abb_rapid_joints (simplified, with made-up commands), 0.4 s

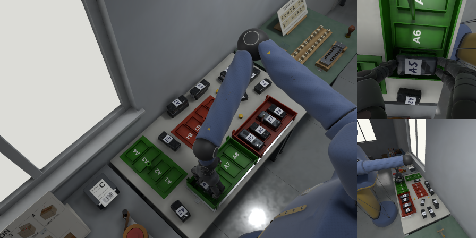R joints 96 9 -115 124 -67 -9 15, 487 72 68, 0 0 -100, -99 -12 0, 95, tips 0 -60 177, 15 58 178, -15 58 178. Torso joints 757. Base. Camera 153 425 1402, 44 -31 -84, -64 -76 -6
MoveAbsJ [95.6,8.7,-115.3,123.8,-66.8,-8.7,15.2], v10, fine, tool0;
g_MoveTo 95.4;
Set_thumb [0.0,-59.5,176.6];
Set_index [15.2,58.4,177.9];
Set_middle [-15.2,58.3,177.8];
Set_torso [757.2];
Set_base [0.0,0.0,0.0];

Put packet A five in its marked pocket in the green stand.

MoveAbsJ [95.8,8.8,-115.4,124.0,-66.4,-8.9,15.3], v20, fine, tool0;
g_MoveTo 80.6;
Set_thumb [0.0,-48.9,176.4];
Set_index [15.2,51.1,177.9];
Set_middle [-15.2,48.8,177.8];
Set_torso [751.9];
